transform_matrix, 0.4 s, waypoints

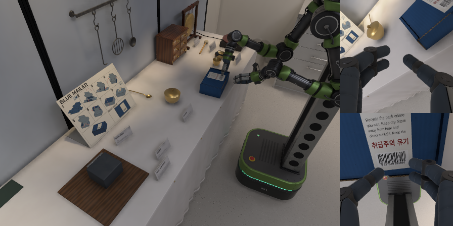R 511 -1 123, 6 -1 -100, 2 -100 1, 36, tips 0 -27 145, 12 27 147, -12 26 146. L 390 173 189, 87 2 -50, -37 -65 -66, 19, tips 0 19 145, 12 -18 147, -12 -18 147. Base. Camera 262 1423 1006, 31 -67 -67, -91 -42 1
right matrix: 0.998 0.020 0.064 0.511 0.021 -1.000 -0.011 -0.001 0.064 0.013 -0.998 0.123; gripper: 0.036; thumb: 0.000 -0.027 0.145; index: 0.012 0.027 0.147; middle: -0.012 0.026 0.146
left matrix: 0.336 -0.369 0.867 0.390 -0.759 -0.651 0.017 0.173 0.558 -0.664 -0.499 0.189; gripper: 0.019; thumb: 0.000 0.019 0.145; index: 0.012 -0.018 0.147; middle: -0.012 -0.018 0.147
base: 0.000 0.000 0.000

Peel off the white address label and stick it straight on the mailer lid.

right matrix: 0.950 0.057 0.306 0.474 0.062 -0.998 -0.009 -0.074 0.305 0.027 -0.952 0.166; gripper: 0.039; thumb: 0.000 -0.028 0.145; index: 0.012 0.028 0.147; middle: -0.012 0.027 0.147
left matrix: 0.336 -0.369 0.867 0.389 -0.760 -0.650 0.018 0.172 0.556 -0.665 -0.499 0.189; gripper: 0.020; thumb: 0.000 0.018 0.146; index: 0.012 -0.017 0.147
